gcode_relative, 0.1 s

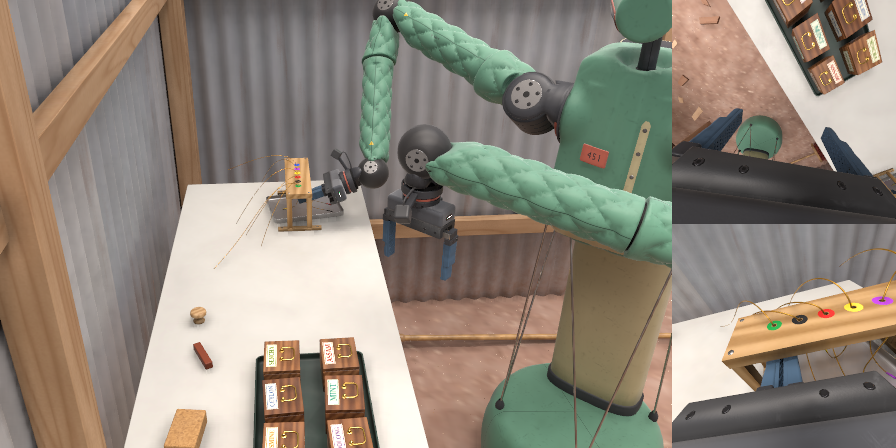R 427 -726 876, 66 -67 -34, -71 -70 0, 2. L 782 -114 1092, 0 0 -100, 0 -100 0, 110. Camera 1665 442 1740, -67 -56 -49, -65 76 0

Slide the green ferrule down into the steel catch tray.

T1 G91 G1 X-1.0 Y0.3 Z-2.7 A0.7 B0.9 C0.0 S0.6
